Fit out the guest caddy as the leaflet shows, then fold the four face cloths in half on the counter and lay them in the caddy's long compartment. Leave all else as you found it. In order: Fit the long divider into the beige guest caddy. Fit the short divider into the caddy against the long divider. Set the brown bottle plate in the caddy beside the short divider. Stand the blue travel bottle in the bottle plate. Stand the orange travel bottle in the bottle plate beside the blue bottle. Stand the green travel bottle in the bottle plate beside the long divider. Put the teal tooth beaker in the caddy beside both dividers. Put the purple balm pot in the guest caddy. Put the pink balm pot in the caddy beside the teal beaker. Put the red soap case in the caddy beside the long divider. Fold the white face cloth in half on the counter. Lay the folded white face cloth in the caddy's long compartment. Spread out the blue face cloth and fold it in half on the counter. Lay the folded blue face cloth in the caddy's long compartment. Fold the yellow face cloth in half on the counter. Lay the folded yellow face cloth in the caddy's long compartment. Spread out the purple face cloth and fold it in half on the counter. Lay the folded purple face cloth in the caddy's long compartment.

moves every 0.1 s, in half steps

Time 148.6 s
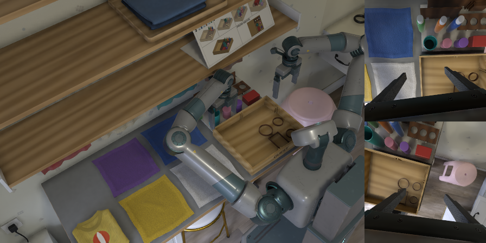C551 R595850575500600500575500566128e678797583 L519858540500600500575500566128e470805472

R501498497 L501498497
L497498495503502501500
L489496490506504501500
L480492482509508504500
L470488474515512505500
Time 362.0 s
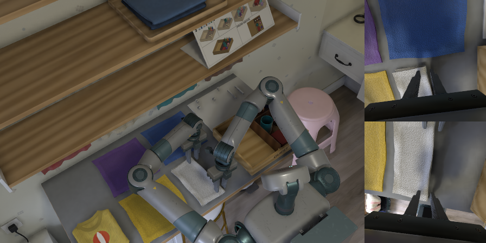C551 R510893468493600495582509557032e568808535 L479893509493600495582509557032e432829445

R501506497 L497504495
L498504497
R501504497 L501504497
R501504497 L502506499
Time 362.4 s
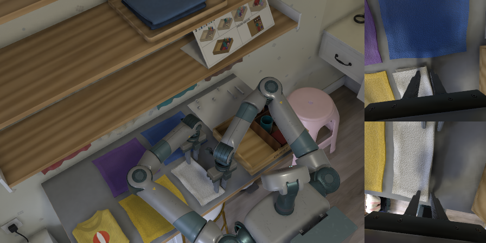C551 R510894468493600495582509557032e567808535 L479894508493600495582509557032e431829444

R502506499
R502504499 L502504499
R502504499 L501504497
R502504499500500500496 L501504497500500500496
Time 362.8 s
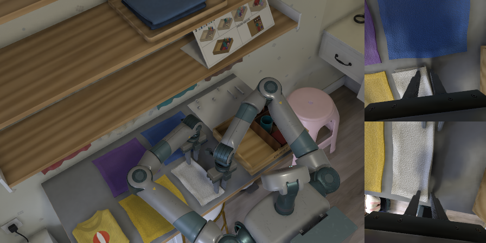C551 R510895468493600495582509557032e567809536 L479895508493600495582509557032e431830445

R502504499 L502502499
R502502499500500500492 L503500501500500500496
R503502501 L503502501
L504502500
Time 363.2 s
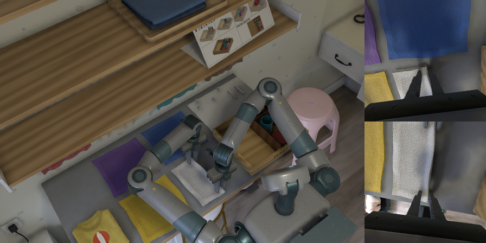C551 R510896468493600494582509557024e567809536 L479895508493600495582509557025e431830445

hold
R504502500 L504502500
hold
R504504500 L503504501
hold
R503502501502500499495 L504502500500500500494
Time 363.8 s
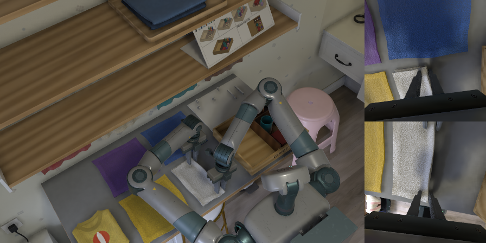C551 R510896468492600494582510557023e567810536 L479896508493600495582509557025e432830445

R506502501
L506504501
hold
L506502501
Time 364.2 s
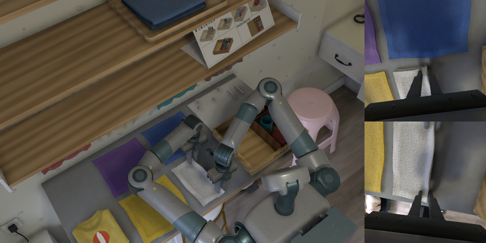C551 R510896468492600495582510557020e567810536 L479896508492600494581510557020e432830445

R506504501
R506504501502500499495 L506504501502500499496
L506504501502500499496
R507502503
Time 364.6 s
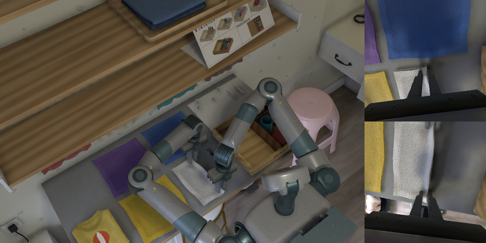C551 R510896468492600495582510557016e567809536 L479896508492600495581509557017e432830445

L504502500
R507504503501500497495 L506502501499502498494
hold
R506504501499500498496 L504504500500500500496
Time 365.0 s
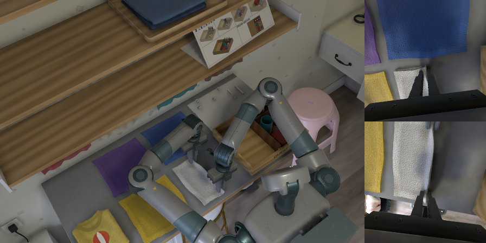C551 R510896468492600495582509557009e567810536 L479895508492600495582509557010e432830445

L504504500
R507504503502500499497 L504504500502500499496
hold
R506502501 L504504500
